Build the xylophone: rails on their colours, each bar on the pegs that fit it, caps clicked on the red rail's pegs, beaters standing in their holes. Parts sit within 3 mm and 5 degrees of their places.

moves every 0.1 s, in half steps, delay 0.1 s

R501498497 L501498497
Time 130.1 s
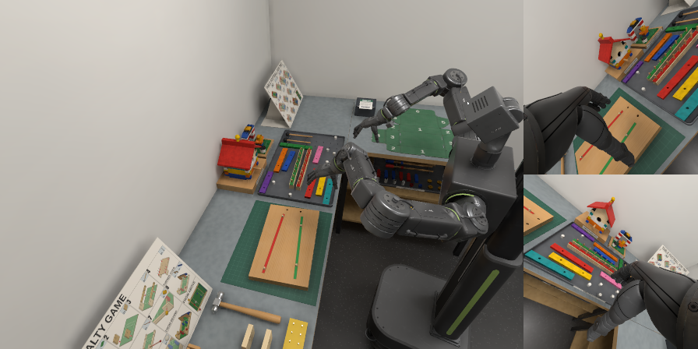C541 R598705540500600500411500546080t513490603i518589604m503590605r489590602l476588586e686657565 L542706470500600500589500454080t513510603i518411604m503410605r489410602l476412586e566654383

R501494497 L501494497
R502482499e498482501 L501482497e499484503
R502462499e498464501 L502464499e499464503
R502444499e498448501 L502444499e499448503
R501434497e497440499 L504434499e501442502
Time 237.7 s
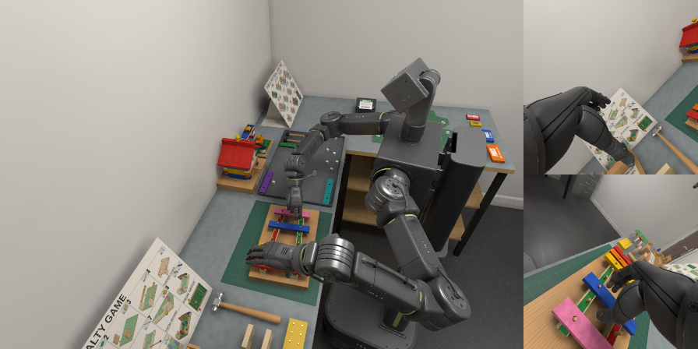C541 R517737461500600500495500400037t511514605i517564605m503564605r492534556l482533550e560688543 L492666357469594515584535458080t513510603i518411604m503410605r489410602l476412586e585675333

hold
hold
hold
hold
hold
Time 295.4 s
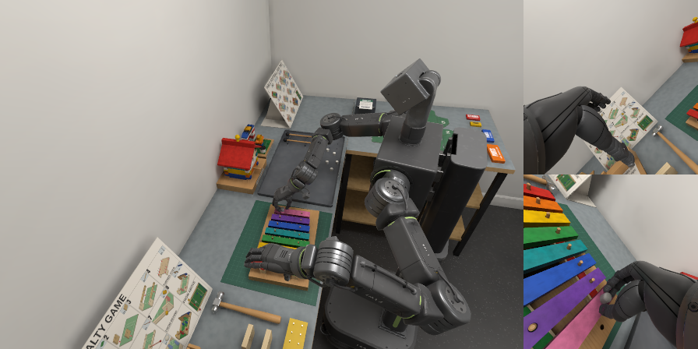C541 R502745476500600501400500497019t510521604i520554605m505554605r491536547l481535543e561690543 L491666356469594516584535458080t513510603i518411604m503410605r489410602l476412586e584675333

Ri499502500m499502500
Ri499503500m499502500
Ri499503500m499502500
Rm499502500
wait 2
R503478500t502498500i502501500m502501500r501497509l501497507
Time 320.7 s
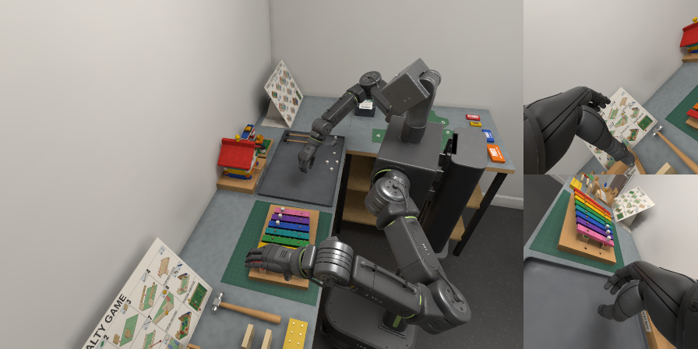C541 R537735533499600501428500431025t512520605i520559606m505559605r491534555l482533550e614662580 L491666356469594516584535458080t513510603i518411604m503410605r489410602l476412586e584675333

R597508642499472498500
R596508640499472498500
R598508639500472500500
R588518626500476500500
R573534605500480500500
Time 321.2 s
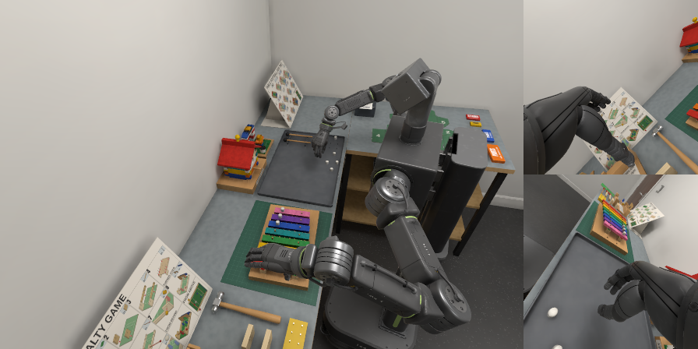C541 R555737560499600501441500419025t512520605i520559606m505559605r491534555l482533550e634667580 L491666356469594516584535458080t513510603i518411604m503410605r489410602l476412586e584675333

R553554575499486498500
R532570546e484508505
R517574523502496499500
R507570510
R505554504
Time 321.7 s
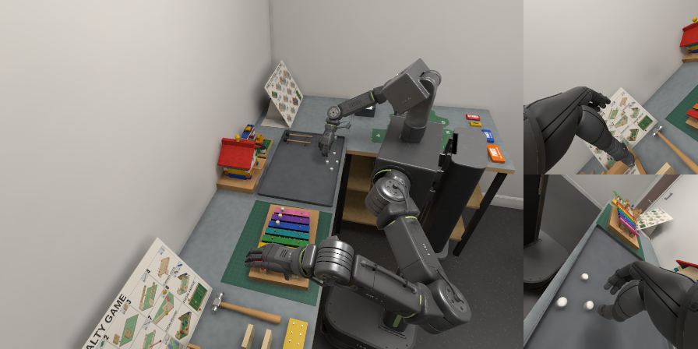C541 R563749572499600500448499415025t512520605i520559606m505559605r491534555l482533550e636669579 L491666356469594516584535458080t513510603i518411604m503410605r489410602l476412586e584675333

hold
R503512500500500500500
hold
R502500499
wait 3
R500500497
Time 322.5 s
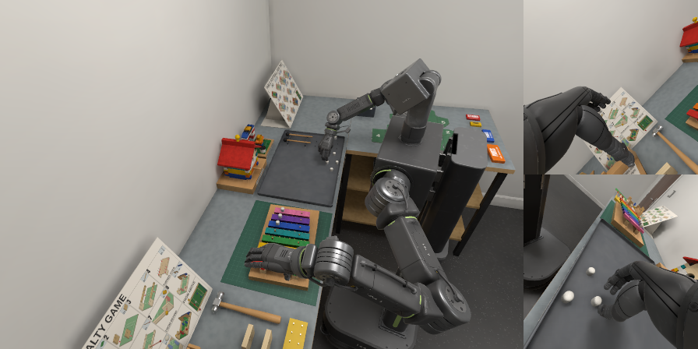C541 R563755572500600500448500415025t512520605i520559606m505559605r491534555l482533550e633671580 L491666356469594516584535458080t513510603i518411604m503410605r489410602l476412586e584675333

hold
hold
hold
R504512499
R506526501500498500500
R506534501
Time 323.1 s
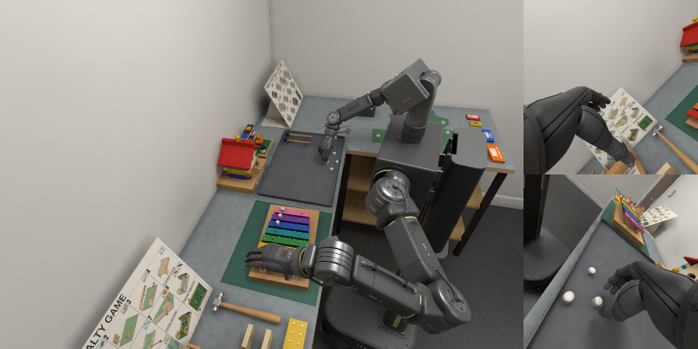C541 R564757572500600500448500415025t512520605i520559606m505559605r491534555l482533550e633672580 L491666356469594516584535458080t513510603i518411604m503410605r489410602l476412586e584675333

R503534500
R503524500
hold
R502504499
hold
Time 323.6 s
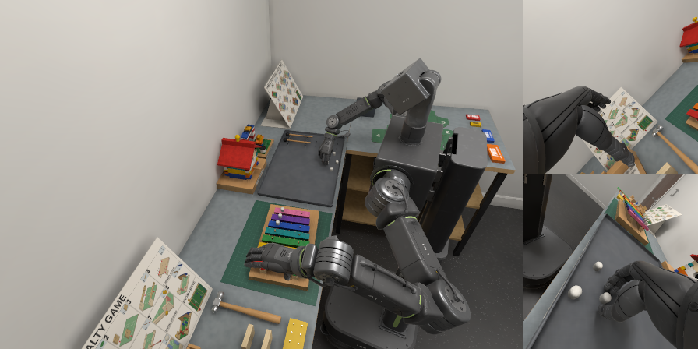C541 R564761572500600500449500414025t512520605i520559606m505559605r491534555l482533550e631673580 L491666356469594516584535458080t513510603i518411604m503410605r489410602l476412586e584675333

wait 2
Rt500506500i500494500m500496500
hold
Ri500494500m500496500
Rt500505500i500494500m500495500
Rt500505500i500494500
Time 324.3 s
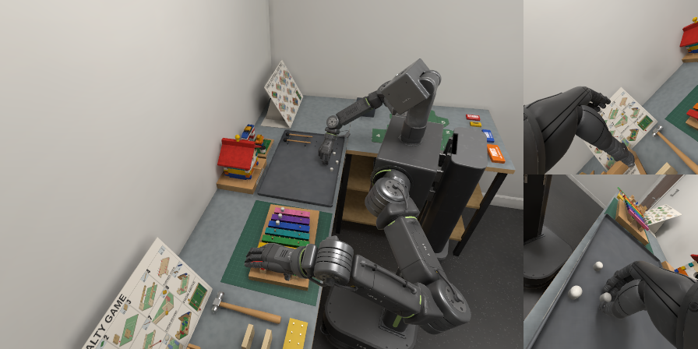C541 R564761572500600500449500414015t512526605i520553606m505555605r491534555l482533550e631673580 L491666356469594516584535458080t513510603i518411604m503410605r489410602l476412586e584675333

Rt500505500i500494500m500495500
Rt500500499i499498499m500495500
Rt501504499i499496499m500499500
Rt501509497i499495498m500498498r500500499l500500499
Rt502512497r500500497l500500498
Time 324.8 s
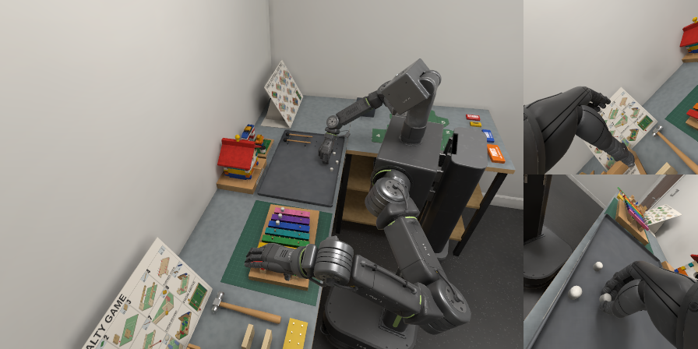C541 R564761572500600500449500414010t512527605i520549606m505550606r491534555l482533550e631673580 L491666356469594516584535458080t513510603i518411604m503410605r489410602l476412586e584675333

Rt501509498
Rl501500498
Ri498494498r500500498l501500498
Rr500500498
Rr500500498l500500498
Rt502509497r500500498
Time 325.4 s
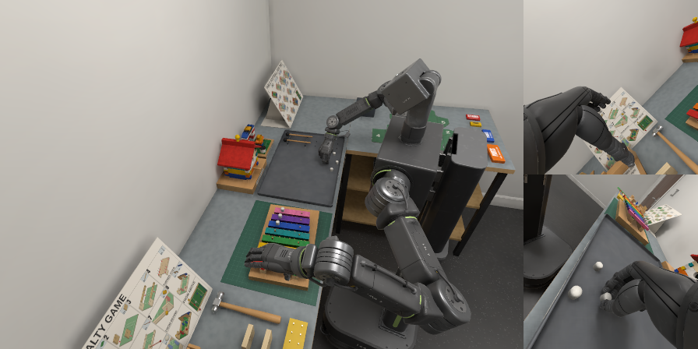C541 R564761572500600500449500414009t512528605i520549606m505551605r491534551l482533547e631673580 L491666356469594516584535458080t513510603i518411604m503410605r489410602l476412586e584675333

R500496500r500501498l500501498
R500474500m500497499
R502450499
R499420496r500501499l500501499
R494402489
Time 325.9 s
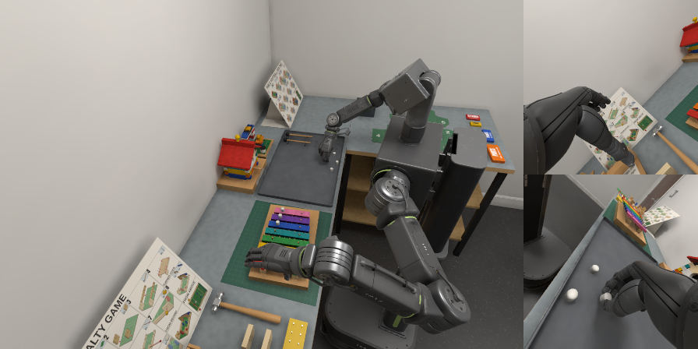C541 R564756572500600500449500414008t512529604i520549606m505551605r492535549l482534545e632672580 L491666356469594516584535458080t513510603i518411604m503410605r489410602l476412586e584675333

R482398469500502500500t502510497i499493498r500501499l500501499
R468406447r500501499
R447428415499504498500r500501498l500500499
R428450389499506498500e447482509
R415472371500508500500e421482511
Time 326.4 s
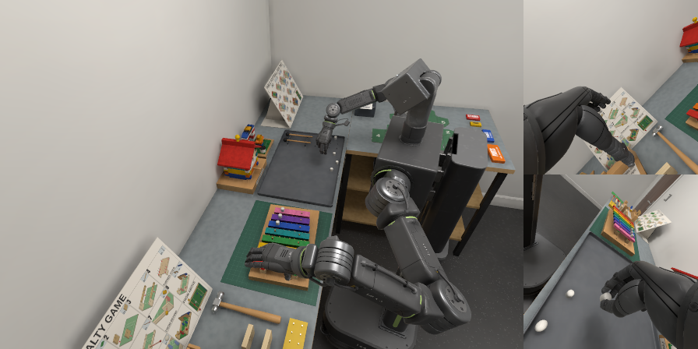C541 R555737559500600501447501415008t512529604i521549606m505551605r492536547l482535543e634668580 L491666356469594516584535458080t513510603i518411604m503410605r489410602l476412586e584675333

R411484362498508501500e399482505
R410490358498508501500e383480499
R412492356498506501500e368476490
R413494355498506501500e360474479
R415496354500508503500e355472465
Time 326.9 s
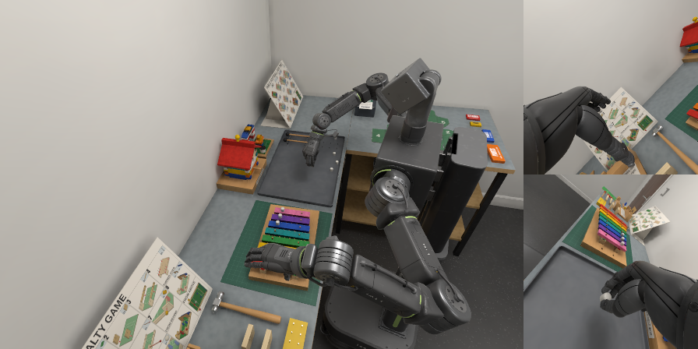C541 R538735534501600501443501418008t512529604i521549606m505551605r492536547l481535543e616664580 L491666356469594515584535458080t513510603i518411604m503410605r489410602l476412586e584675333

R418496352500508503500e352472450
R420498351500508503500e347468431
R421498349498508501500e352472418
R423502348498508501500e361478406
R424502347497508502500e370490395
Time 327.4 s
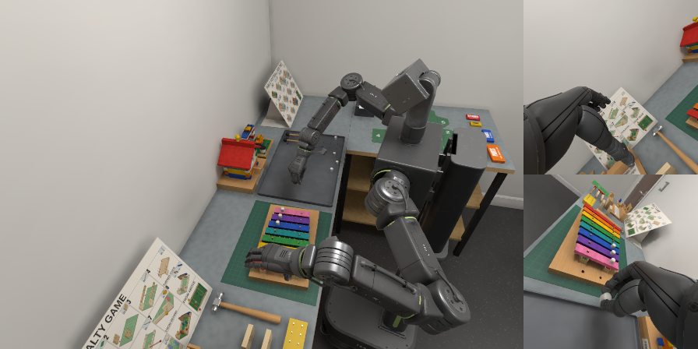C541 R520734503501600501438502421008t512529604i521549606m505551605r492536547l481535543e584658569 L491666356469594516584535458080t513510603i518411604m503410605r489410602l476412586e584675333

R426504346498506504500e381500386
R429504346500506503500e393520382
R430506348500508503500e410546388
R431504349498508501500e421546379
R433506355497508502500e431546377 Le497500500
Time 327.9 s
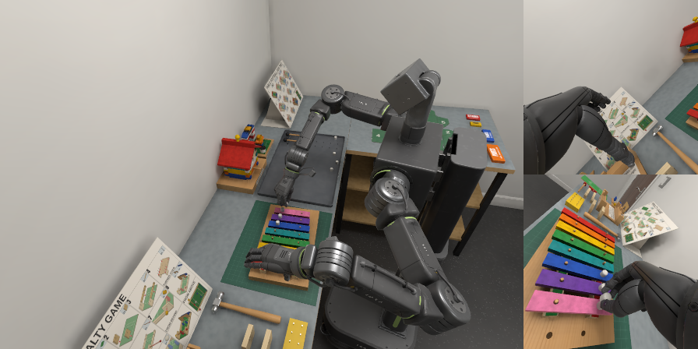C541 R504735471501600501434501424008t512529604i521549606m505551605r492536547l481535543e560659547 L491666356469594516584535458080t513510603i518411604m503410605r489410602l476412586e584675333

R443510376500506503500e449554391 Le497498500
R458512402500506503500e466564413
R474522437e484572445
R486528468e496566471 Le497502500
R494524489e501548487
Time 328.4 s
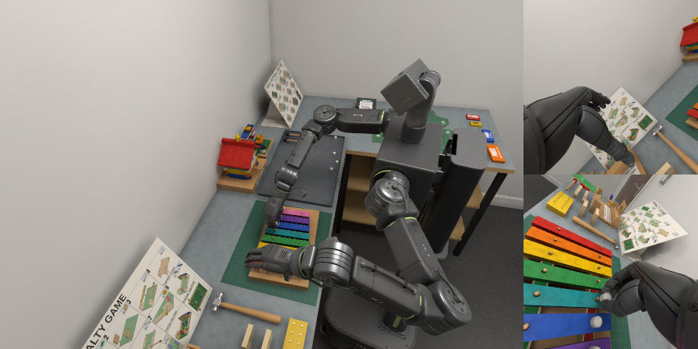C541 R494739449501600501432501427008t512529604i521549606m505551605r492536547l481535543e550673526 L491666356469594516584535458080t513510603i518411604m503410605r489410602l476412586e585674333

hold
R500506500
hold
R503500500
hold
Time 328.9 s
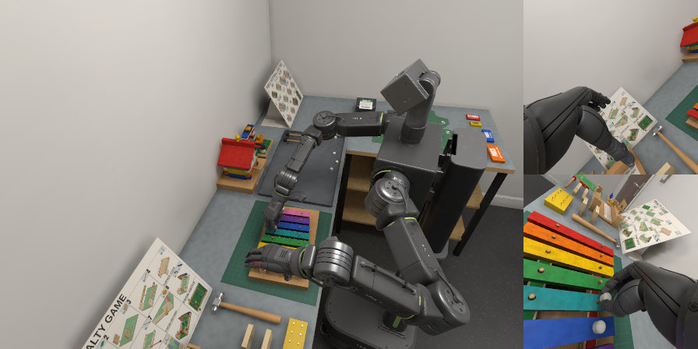C541 R493741449500600500431500427008t512529604i521549606m505551605r492536547l481535543e550676525 L491666356469594516584535458080t513510603i518411604m503410605r489410602l476412586e584675333

hold
hold
R502498503
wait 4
R504502499
R504506499e503514500
R504510499t503510497i498492497e503526498
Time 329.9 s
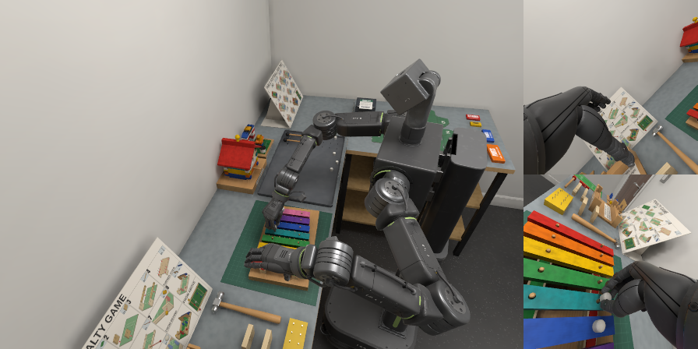C541 R493741449500600501431500427008t512529604i521549606m505551605r492536547l481535543e550676526 L491666356469594516584535458080t513510603i518411604m503410605r489410602l476412586e584675333

R503510500e506528501
R503510500e504526499
R503510500e504524499
R503510500e506526498
R503508500e506524498
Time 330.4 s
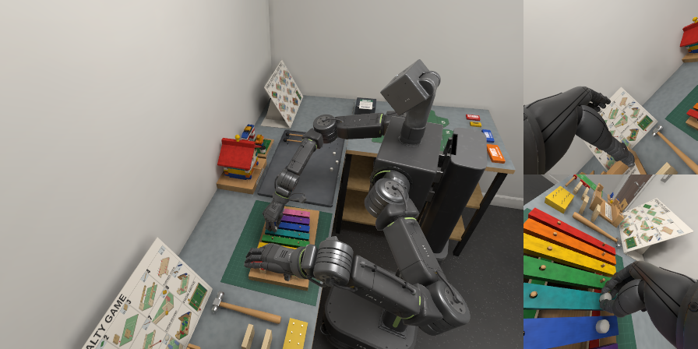C541 R494743449500600501431500427008t513529604i521548606m505551605r492536547l481535543e551682526 L491666356469594516584535458080t513510603i518411604m503410605r489410602l476412586e584675333

hold
hold
R503500500
hold
hold
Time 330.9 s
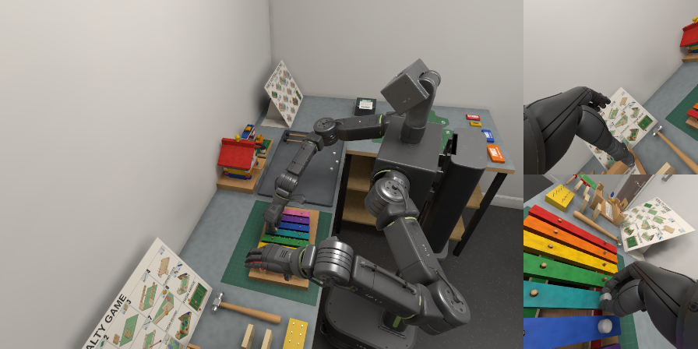C541 R494744449500600501431500427008t513529604i521548606m505551605r492536547l481535543e551684526 L491666356469594516584535458080t513510603i518411604m503410605r489410602l476412586e584675333

Rt500496500i500502500m500502500
Rt501496500
Rm501502500
Rt501496500i500502500m501502500
Rt499495500m500502500
Ri499502500m499503500
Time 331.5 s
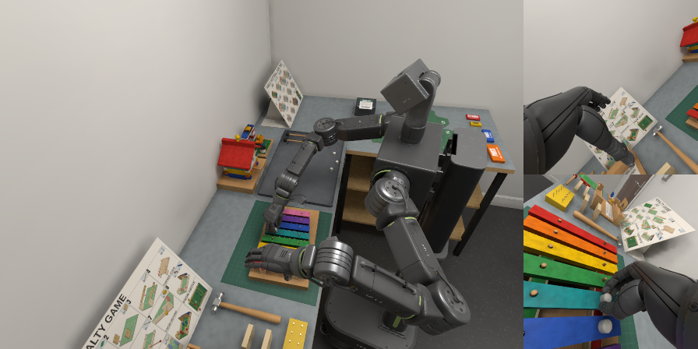C541 R494744449500600501431500427014t513525605i521550606m506553605r492536547l481535543e551684526 L491666356469594516584535458080t513510603i518411604m503410605r489410602l476412586e584675333

Rt499498500i499502500m499503500
Ri499502500m499503501
Ri499502500
Ri499502500
Ri499502500m499501500
Ri499502500
Ri499502500
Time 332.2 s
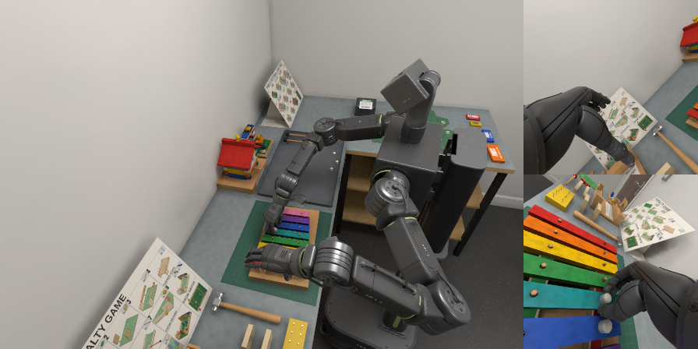C541 R494744449500600501431500427023t512521605i518555606m504558605r492536547l481535543e551684526 L491666356469594516584535458080t513510603i518411604m503410605r489410602l476412586e584675333

Ri499502500
R503486500t500499500i502503500m502501500r500498509l501498507
R504464502e502502506
R515452521498498501500e511500532
R538456559498494501500r500500502
R561468596500488500500
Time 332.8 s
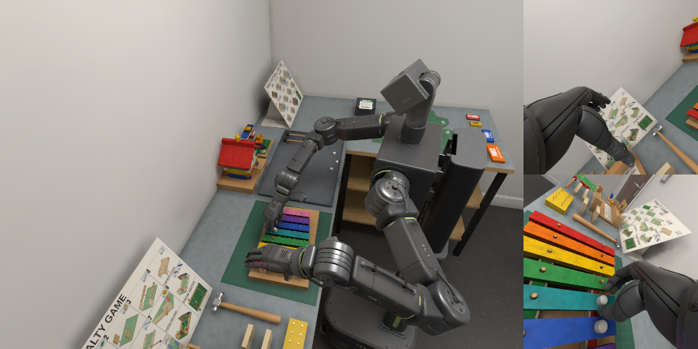C541 R495739450500600500432500427026t512520605i520559606m505559605r492534555l482533550e553684531 L491666356469594516584535458080t513510603i518411604m503410605r489410602l476412586e584675333

R579480623500484500500
R590488635500482500500
R593492640500482500500e594486627
R594494642502482499500e602478618
R594494642500482497500e612476608
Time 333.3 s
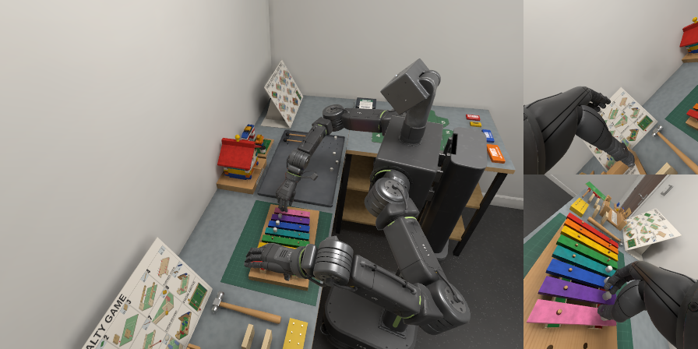C541 R509736473498600500439499421026t512520605i520559606m506559605r492534555l482533550e566683552 L491666356469594516584535458080t513510603i518411604m503410605r489410602l476412586e584675333

R596496640500482497500
R596498640499482498500
R597500642499482498500
R597502642500482497500
R596502640500482497500
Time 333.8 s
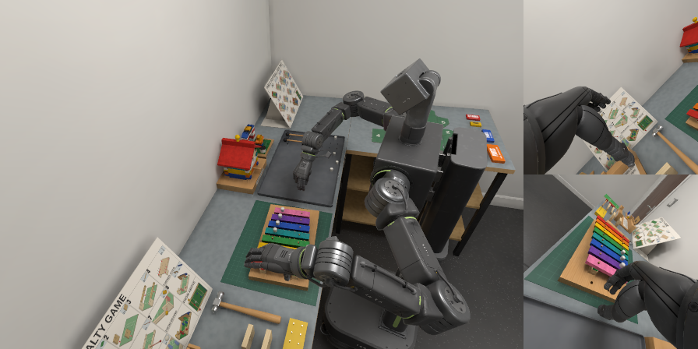C541 R530735505499600500451499413026t512520605i520559606m506559605r492534555l482533550e599679576 L491666356469594516584535458080t513510603i518411604m503410605r489410602l476412586e584675333

R598504639500482497500e638480532
R598506639499482498500e637480521
R599508641500482500500e629480509
R598508639500482500500e620480501
R597510638500482500500
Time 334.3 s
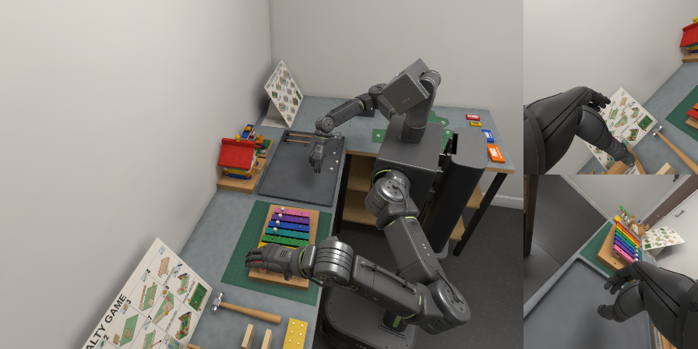C541 R550736534499600500462499407026t512520605i520559606m506559605r492534555l482533550e627675580 L491666356469594516584535458080t513510603i518411604m503410605r489410602l476412586e584675333

R589518623500484497500
R572534601500486497500
R551554572
R529570543502494499500
R515574521
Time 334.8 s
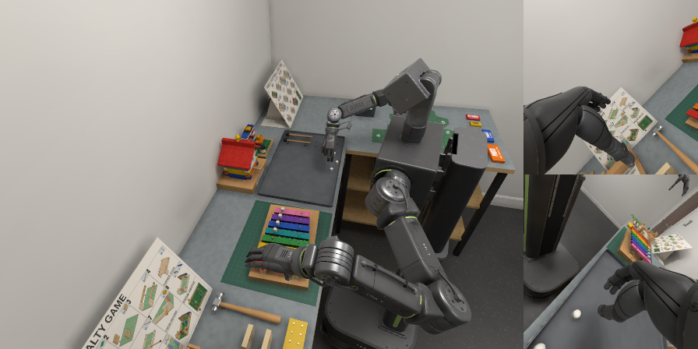C541 R566743555500600499472499404026t512520605i520559606m506559605r492534555l482533550e638674579 L491666356469594516584535458080t513510603i518411604m503410605r489410602l476412586e584675333

R509570508
R504552502
R503530500
hold
hold
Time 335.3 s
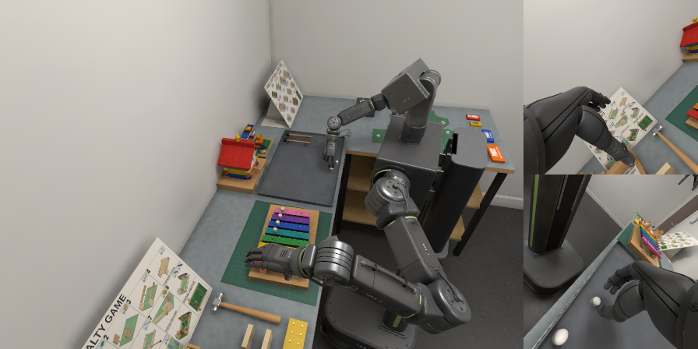C541 R567754557500600500472500404026t512520605i520559606m506559605r492534555l482533550e636677579 L491666356469594516584535458080t513510603i518411604m503410605r489410602l476412586e584675333

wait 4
R500500500
hold
hold
R502500499
hold
hold
R504512499
R507526500
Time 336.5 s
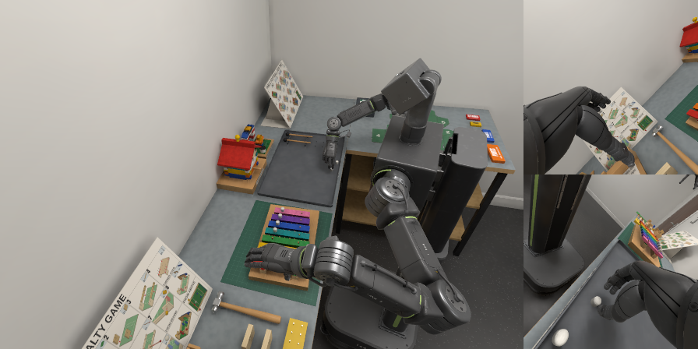C541 R567755557500600500472500404026t512520605i520559606m506559605r492534555l482533550e636677579 L491666356469594516584535458080t513510603i518411604m503410605r489410602l476412586e584675333

R507536500
R506536501
R503524500
hold
hold
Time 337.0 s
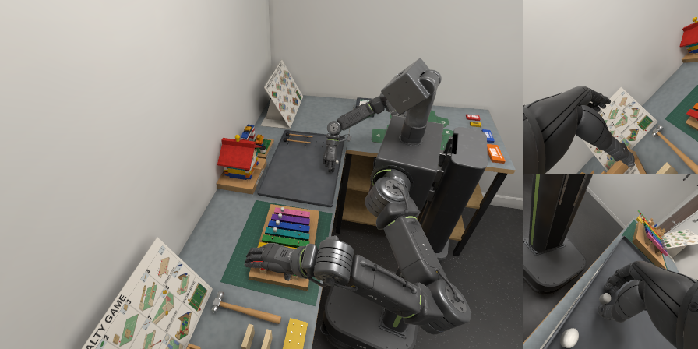C541 R568761557500600500472500404026t512520605i520559606m506559605r492534555l482533550e634679578 L491666356469594516584535458080t513510603i518411604m503410605r489410602l476412586e584675333

hold
R502500499
hold
Rt500505500i500493500m500495500
hold
Rt500505500i500493500m500494500
Rt500505500i500493499m500494500
Rt500504500i500493500m500494500
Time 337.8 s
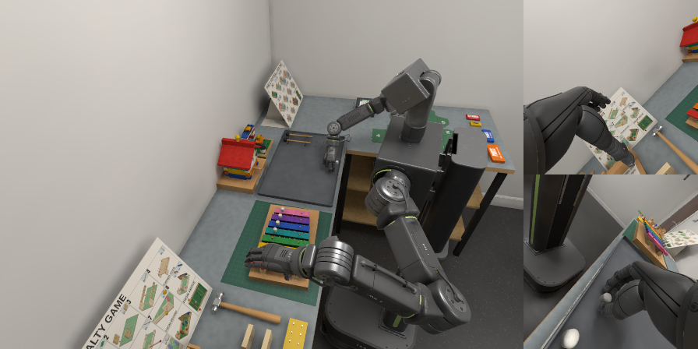C541 R568761557500600500472500404015t512525605i520552606m506553605r492534555l482533550e634680578 L491666356469594516584535458080t513510603i518411604m503410605r489410602l476412586e584675333

Rt500504500i500493500m500494500
Rt500501499i499498499m500499499
Rt501507498i499498498m500498498
Rt501512497i498497498m499496498r500500497l500500498
Rt501511497l501500498
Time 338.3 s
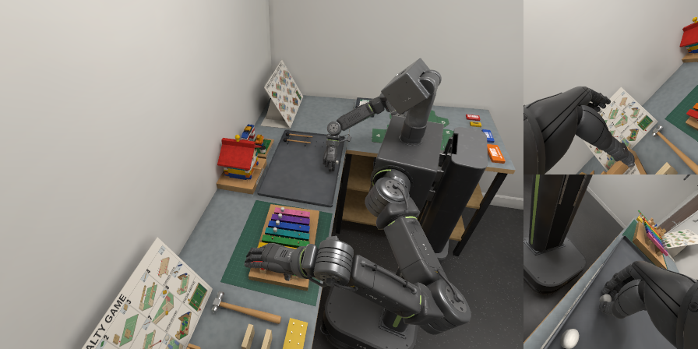C541 R568761557500600500472500404009t512526605i520547605m506550605r492534555l482533550e634680578 L491666356469594516584535458080t513510603i518411604m503410605r489410602l476412586e584675333

hold
Ri499495498m500495497r500500498l501500498
Rr500500498
Rr500500498l500500498
hold
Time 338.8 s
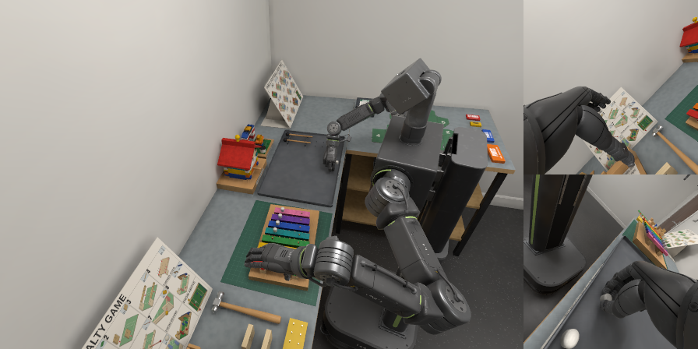C541 R568761557500600500472500404008t513528604i520548605m505550605r492534552l483533547e634680578 L491666356469594516584535458080t513510603i518411604m503410605r489410602l476412586e584675333

Rm500496499r500500498l500500498
R500496500
R500476500
R500450500m500495498r500501498l500501499
R499422496
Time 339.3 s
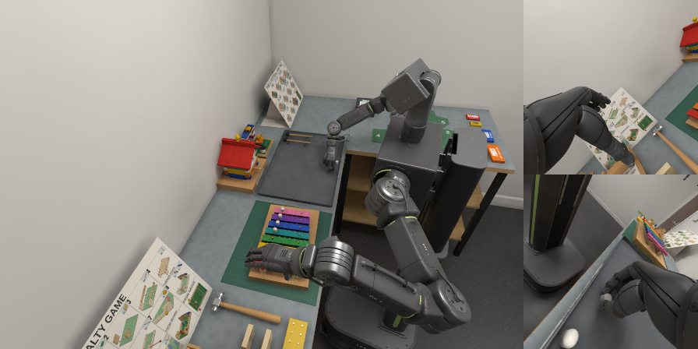C541 R567760557500600500472500404008t512528604i520548605m505550605r492534549l482533545e634679578 L491666356469594516584535458080t513510603i518411604m503410605r489410602l476412586e584675333

R494404489500502500500
R483400473500504500500
R470406453499506498500e498476504
R446426420497508500500t500509498r499501499l500501499e466486508
R429446393497512500500
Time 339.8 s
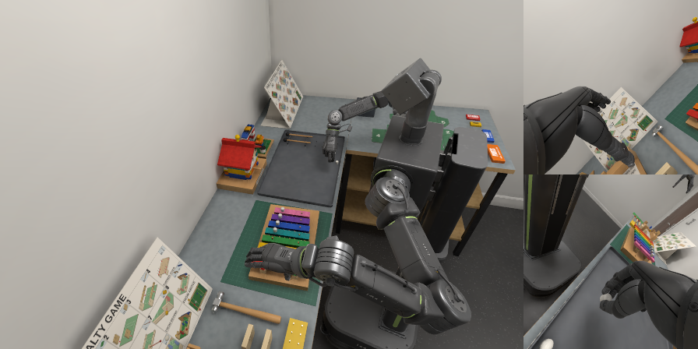C541 R565742553500600500470500404008t512528604i520548605m506550605r492535548l482534544e638674579 L491666356469594516584535458080t513510603i518411604m503410605r489410602l476412586e584675333

R416466376500514500500
R411480366500516500500
R410488360498516501500
R410492358498516501500e365518485
R410496358498518501500e357512474
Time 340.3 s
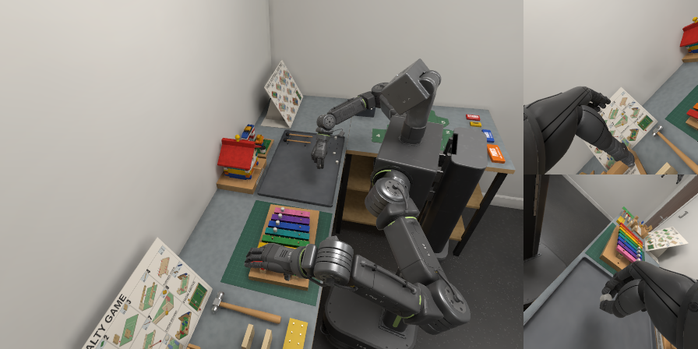C541 R547735529501600501461501408008t512527605i520547605m506550605r491536547l482535543e620675580 L491666356469594516584535458080t513510603i518411604m503410605r489410602l476412586e584675333

R412500357498518501500e355512462
R412500357498518504500e355512448
R413502355498516504500e357516434
R413502355498516504500e362518421
R413504355500516503500e367518407
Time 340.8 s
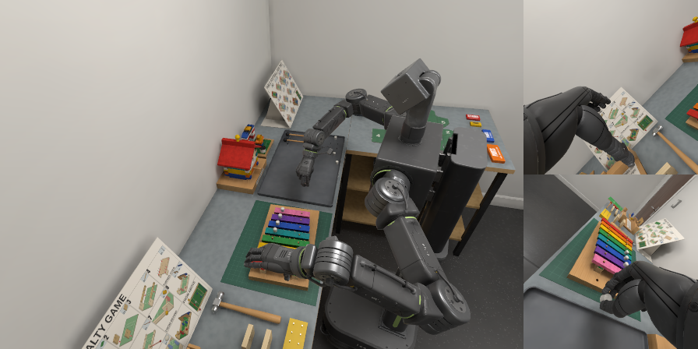C541 R526734496501600500450501414008t512527605i520547605m506550605r491536547l482535543e584679569 L491666356469594516584535458080t513510603i518411604m503410605r489410602l476412586e584675333

R413504355500518503500e374518394
R413504355500518503500e385516384
R413504355500518503500e396516373
R414504357498518501500t500509497i500497499r500501500e408518362
R416502359497516502500e420516355
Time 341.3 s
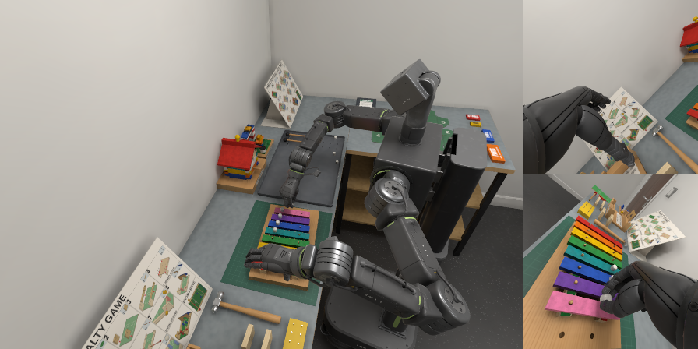C541 R509735470501600501440501420008t512527605i520547605m506550605r491536547l482535543e563681550 L491666356469594516584535458080t513510603i518411604m503410605r489410602l476412586e584675333

R420504365498516504500e439524356
R433508385500514503500e458534369
R449512411500512503500
R468522444
R483528470
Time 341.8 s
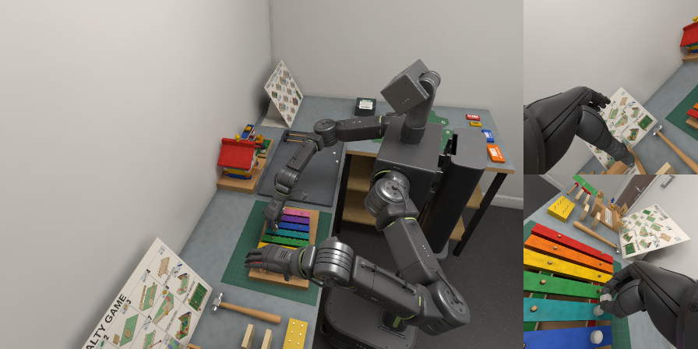C541 R493737444501600500432501426008t512528604i521547605m506550605r491536547l482535543e551686523 L491667356469594516584535458080t513510603i518411604m503410605r489410602l476412586e584675333

R493524488
R498514497
hold
hold
hold
